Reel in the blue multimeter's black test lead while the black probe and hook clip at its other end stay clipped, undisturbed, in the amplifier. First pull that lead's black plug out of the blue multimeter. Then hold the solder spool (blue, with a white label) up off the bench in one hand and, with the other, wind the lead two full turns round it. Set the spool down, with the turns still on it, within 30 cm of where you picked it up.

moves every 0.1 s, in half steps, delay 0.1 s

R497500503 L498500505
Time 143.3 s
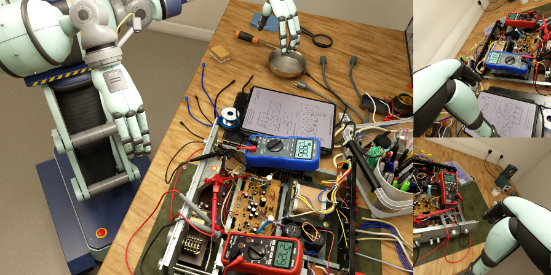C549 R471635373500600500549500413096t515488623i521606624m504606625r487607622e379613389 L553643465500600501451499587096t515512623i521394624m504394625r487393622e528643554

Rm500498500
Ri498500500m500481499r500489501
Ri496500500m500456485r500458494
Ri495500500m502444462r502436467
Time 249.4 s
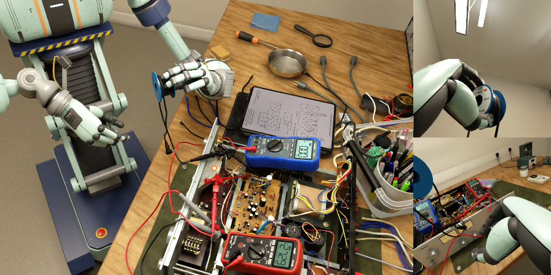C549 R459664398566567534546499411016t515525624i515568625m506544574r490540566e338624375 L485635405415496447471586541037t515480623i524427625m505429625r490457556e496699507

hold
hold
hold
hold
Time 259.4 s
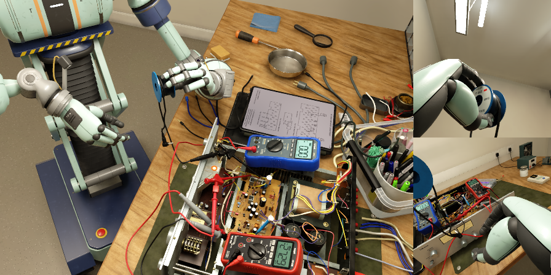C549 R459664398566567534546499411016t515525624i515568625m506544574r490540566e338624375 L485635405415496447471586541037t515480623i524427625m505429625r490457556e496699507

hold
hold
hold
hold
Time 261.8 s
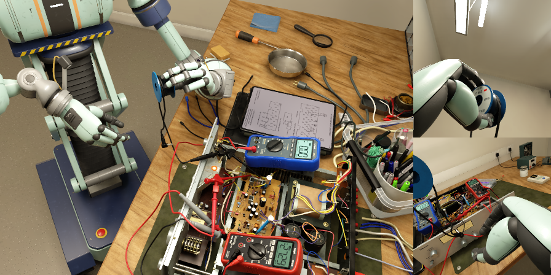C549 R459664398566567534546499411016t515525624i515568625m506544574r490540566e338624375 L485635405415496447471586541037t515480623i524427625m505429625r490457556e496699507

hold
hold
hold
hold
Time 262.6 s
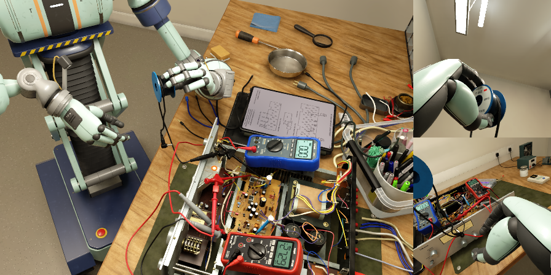C549 R459664398566567534546499411016t515525624i515568625m506544574r490540566e338624375 L485635405415496447471586541037t515480623i524427625m505429625r490457556e496699507

hold
hold
hold
hold
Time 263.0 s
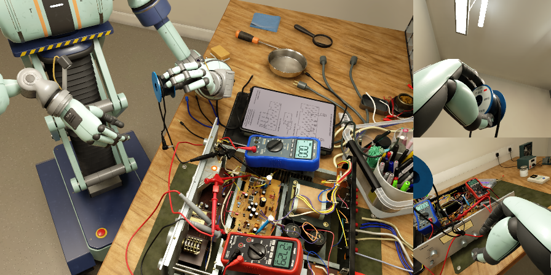C549 R459664398566567534546499411016t515525624i515568625m506544574r490540566e338624375 L485635405415496447471586541037t515480623i524427625m505429625r490457556e496699507

hold
hold
hold
hold
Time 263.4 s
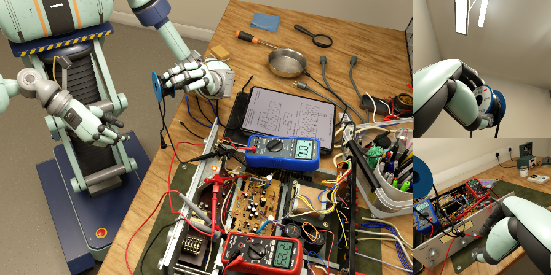C549 R459664398566567534546499411016t515525624i515568625m506544574r490540566e338624375 L485635405415496447471586541037t515480623i524427625m505429625r490457556e496699507

hold
hold
hold
hold
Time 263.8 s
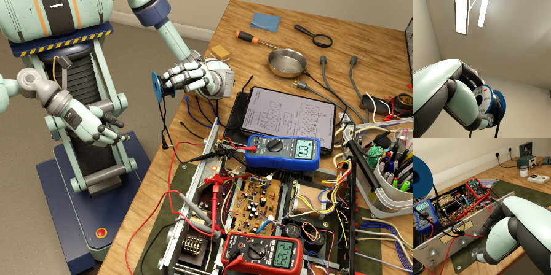C549 R459664398566567534546499411016t515525624i515568625m506544574r490540566e338624375 L485635405415496447471586541037t515480623i524427625m505429625r490457556e496699507

hold
hold
hold
hold
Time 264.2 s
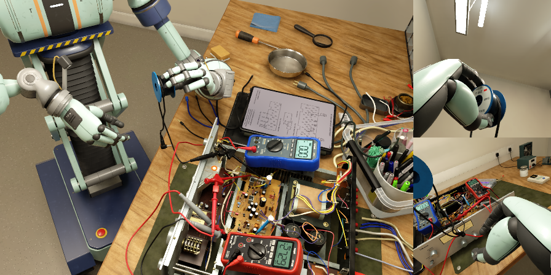C549 R459664398566567534546499411016t515525624i515568625m506544574r490540566e338624375 L485635405415496447471586541037t515480623i524427625m505429625r490457556e496699507

hold
hold
hold
hold
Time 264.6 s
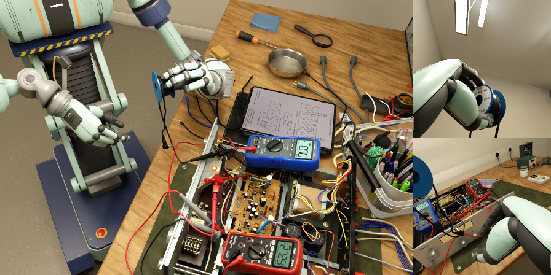C549 R459664398566567534546499411016t515525624i515568625m506544574r490540566e338624375 L485635405415496447471586541037t515480623i524427625m505429625r490457556e496699507

hold
hold
hold
hold
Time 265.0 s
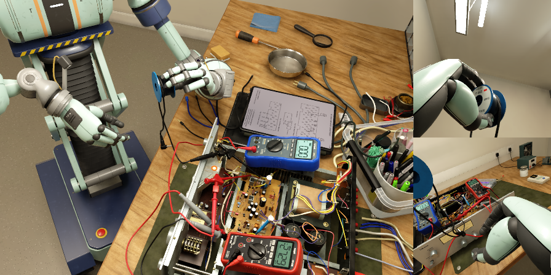C549 R459664398566567534546499411016t515525624i515568625m506544574r490540566e338624375 L485635405415496447471586541037t515480623i524427625m505429625r490457556e496699507

hold
hold
hold
hold
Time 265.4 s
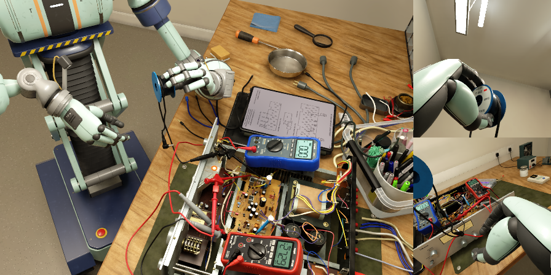C549 R459664398566567534546499411016t515525624i515568625m506544574r490540566e338624375 L485635405415496447471586541037t515480623i524427625m505429625r490457556e496699507

hold
hold
hold
hold
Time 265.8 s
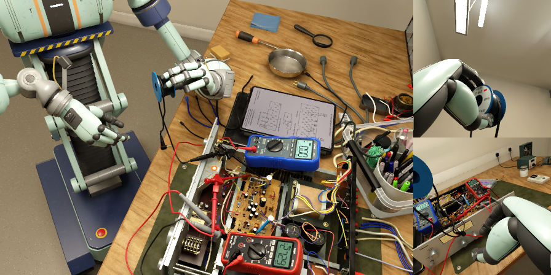C549 R459664398566567534546499411016t515525624i515568625m506544574r490540566e338624375 L485635405415496447471586541037t515480623i524427625m505429625r490457556e496699507

hold
hold
hold
hold
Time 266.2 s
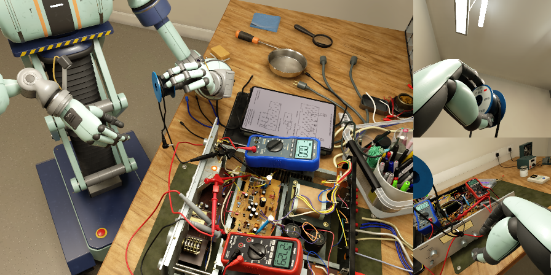C549 R459664398566567534546499411016t515525624i515568625m506544574r490540566e338624375 L485635405415496447471586541037t515480623i524427625m505429625r490457556e496699507

hold
hold
hold
hold
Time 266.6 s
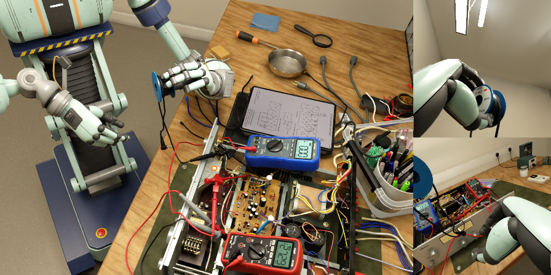C549 R459664398566567534546499411016t515525624i515568625m506544574r490540566e338624375 L485635405415496447471586541037t515480623i524427625m505429625r490457556e496699507

hold
hold
hold
hold
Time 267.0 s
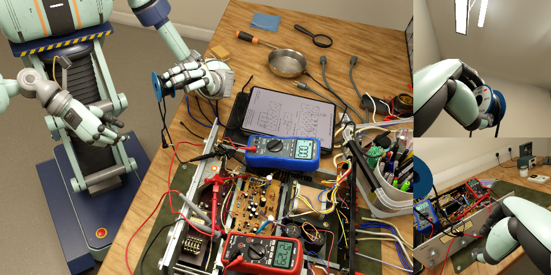C549 R459664398566567534546499411016t515525624i515568625m506544574r490540566e338624375 L485635405415496447471586541037t515480623i524427625m505429625r490457556e496699507

hold
hold
hold
hold
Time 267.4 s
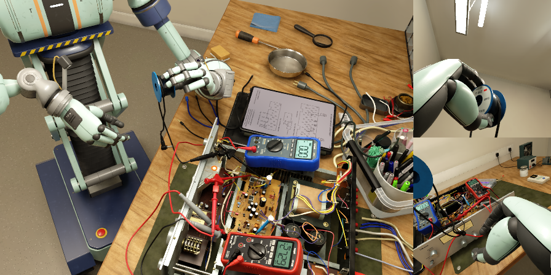C549 R459664398566567534546499411016t515525624i515568625m506544574r490540566e338624375 L485635405415496447471586541037t515480623i524427625m505429625r490457556e496699507

hold
hold
hold
hold
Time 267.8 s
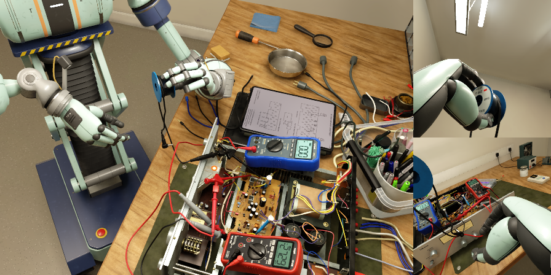C549 R459664398566567534546499411016t515525624i515568625m506544574r490540566e338624375 L485635405415496447471586541037t515480623i524427625m505429625r490457556e496699507

hold
hold
hold
hold
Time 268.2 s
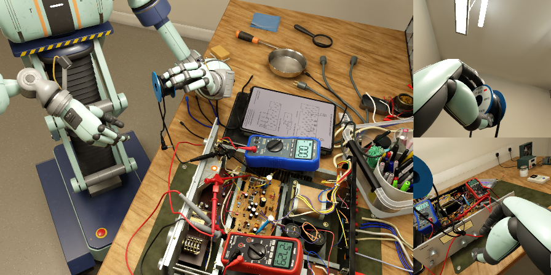C549 R459664398566567534546499411016t515525624i515568625m506544574r490540566e338624375 L485635405415496447471586541037t515480623i524427625m505429625r490457556e496699507

hold
hold
hold
hold
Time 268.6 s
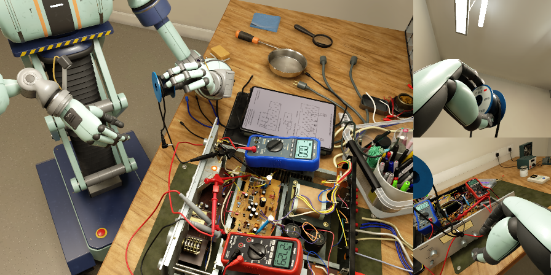C549 R459664398566567534546499411016t515525624i515568625m506544574r490540566e338624375 L485635405415496447471586541037t515480623i524427625m505429625r490457556e496699507

hold
hold
hold
hold
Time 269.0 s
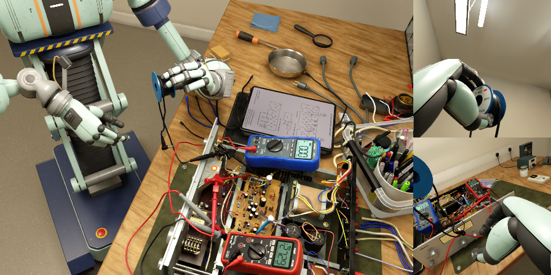C549 R459664398566567534546499411016t515525624i515568625m506544574r490540566e338624375 L485635405415496447471586541037t515480623i524427625m505429625r490457556e496699507

hold
hold
hold
hold
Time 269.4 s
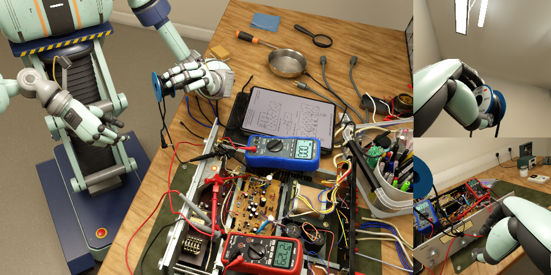C549 R459664398566567534546499411016t515525624i515568625m506544574r490540566e338624375 L485635405415496447471586541037t515480623i524427625m505429625r490457556e496699507

hold
hold
hold
hold
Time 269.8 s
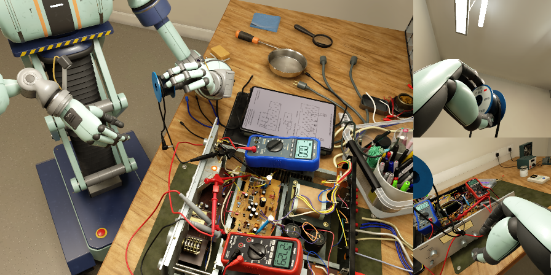C549 R459664398566567534546499411016t515525624i515568625m506544574r490540566e338624375 L485635405415496447471586541037t515480623i524427625m505429625r490457556e496699507

hold
hold
hold
hold
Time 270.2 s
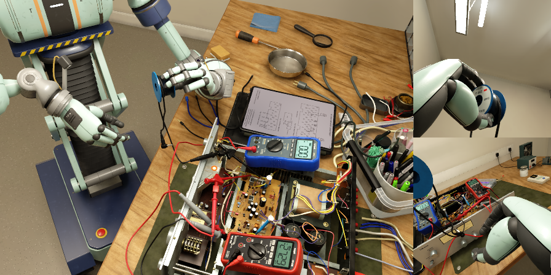C549 R459664398566567534546499411016t515525624i515568625m506544574r490540566e338624375 L485635405415496447471586541037t515480623i524427625m505429625r490457556e496699507

hold
hold
hold
hold
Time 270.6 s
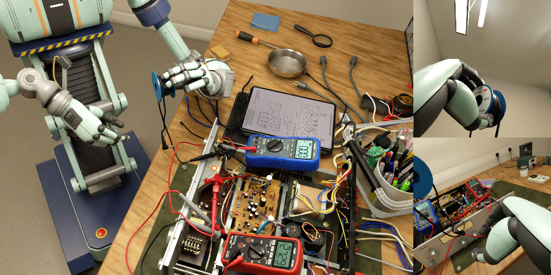C549 R459664398566567534546499411016t515525624i515568625m506544574r490540566e338624375 L485635405415496447471586541037t515480623i524427625m505429625r490457556e496699507

hold
hold
hold
hold
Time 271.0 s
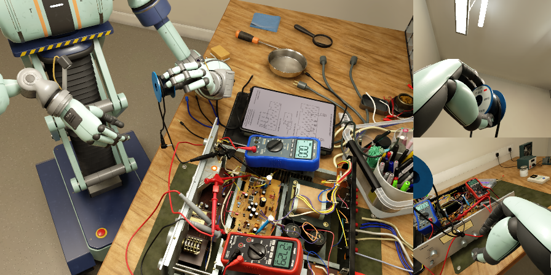C549 R459664398566567534546499411016t515525624i515568625m506544574r490540566e338624375 L485635405415496447471586541037t515480623i524427625m505429625r490457556e496699507

hold
hold
hold
hold
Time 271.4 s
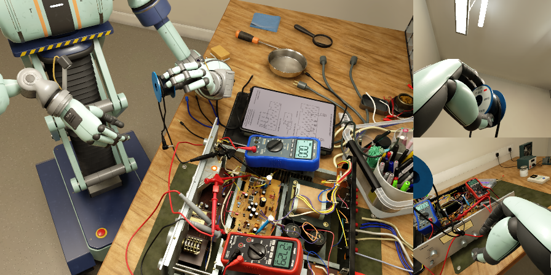C549 R459664398566567534546499411016t515525624i515568625m506544574r490540566e338624375 L485635405415496447471586541037t515480623i524427625m505429625r490457556e496699507

hold
hold
hold
hold
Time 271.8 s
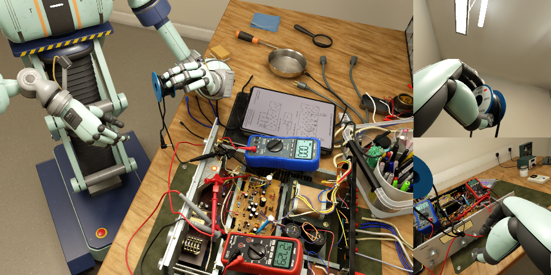C549 R459664398566567534546499411016t515525624i515568625m506544574r490540566e338624375 L485635405415496447471586541037t515480623i524427625m505429625r490457556e496699507

hold
hold
hold
hold
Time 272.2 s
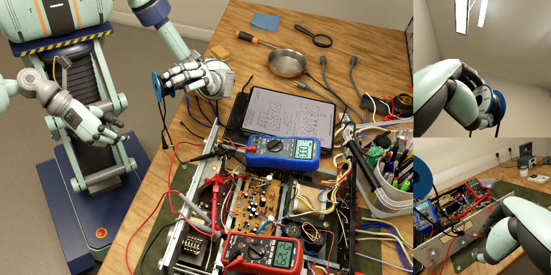C549 R459664398566567534546499411016t515525624i515568625m506544574r490540566e338624375 L485635405415496447471586541037t515480623i524427625m505429625r490457556e496699507

hold
hold
hold
hold
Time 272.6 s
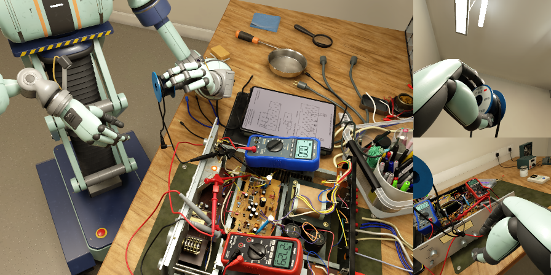C549 R459664398566567534546499411016t515525624i515568625m506544574r490540566e338624375 L485635405415496447471586541037t515480623i524427625m505429625r490457556e496699507

hold
hold
hold
hold
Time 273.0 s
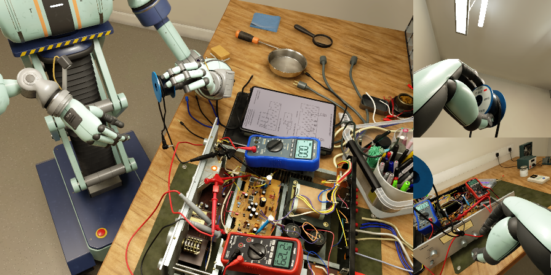C549 R459664398566567534546499411016t515525624i515568625m506544574r490540566e338624375 L485635405415496447471586541037t515480623i524427625m505429625r490457556e496699507

hold
hold
hold
hold
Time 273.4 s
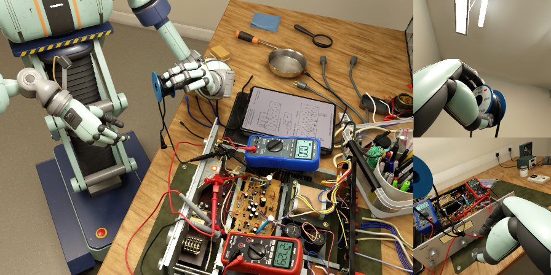C549 R459664398566567534546499411016t515525624i515568625m506544574r490540566e338624375 L485635405415496447471586541037t515480623i524427625m505429625r490457556e496699507

hold
hold
hold
hold
